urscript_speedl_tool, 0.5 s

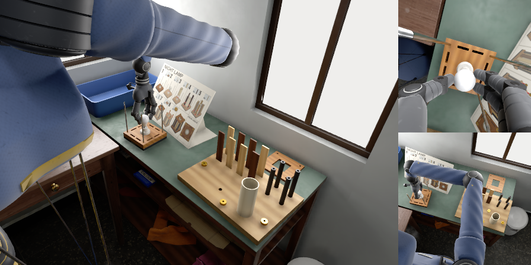R -226 729 1182, -2 100 0, 49 1 87, 36, tips 0 -31 177, 15 27 178, -15 28 178. Camera 1611, 3 56 83, 100 -5 0

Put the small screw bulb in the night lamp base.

speedl(in_tool([0.000, 0.000, -0.001, 0.00, 0.00, -1.70]), a=5)
rq_move(178)
set_thumb([0.000, -0.013, 0.002])
set_index([0.000, 0.011, 0.001])
set_middle([0.000, 0.011, 0.001])
